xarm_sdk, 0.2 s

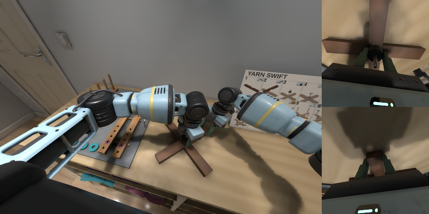R 569 -122 23, -22 24 -94, -72 -70 -1, 40. L 478 -28 47, 0 0 -100, -82 -57 0, 41. Base. Head 14 43. Camera 197 20 490, 71 17 -68, 24 -97 0
right.set_servo_cartesian([569.0, -122.5, 22.9, -179.4, 19.3, -45.6])
right.set_gripper_position(309)
left.set_servo_cartesian([477.8, -28.4, 47.1, -179.9, 0.0, -54.9])
left.set_gripper_position(321)
base.move(0.0, 0.0, 0.0)
head.move(13.8, 42.9)

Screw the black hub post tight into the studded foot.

right.set_servo_cartesian([568.9, -122.6, 23.0, -179.4, 19.3, -45.6])
right.set_gripper_position(299)
left.set_servo_cartesian([477.7, -27.3, 47.3, -180.1, 0.0, -82.7])
left.set_gripper_position(275)
base.move(0.1, -0.1, 0.0)
head.move(13.6, 42.8)
